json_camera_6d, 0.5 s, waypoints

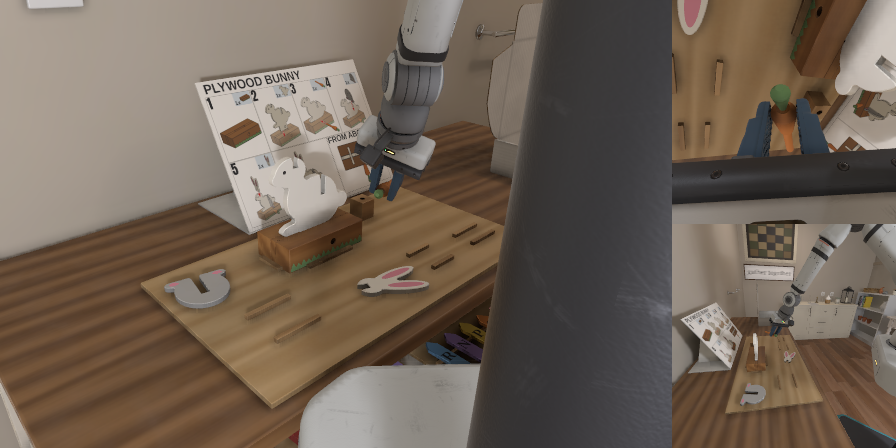R 80 -59 881, -10 61 79, -89 -42 21, 22. Camera 473, 1 -89 -45
{"arm": {"position": [0.080, -0.059, 0.881], "rotation": [-0.453, 0.676, -0.581, -0.886, -0.416, 0.207], "gripper": 0.022}}

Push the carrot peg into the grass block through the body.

{"arm": {"position": [0.083, -0.010, 0.855], "rotation": [0.090, 0.815, -0.573, -0.985, -0.014, -0.175], "gripper": 0.000}}
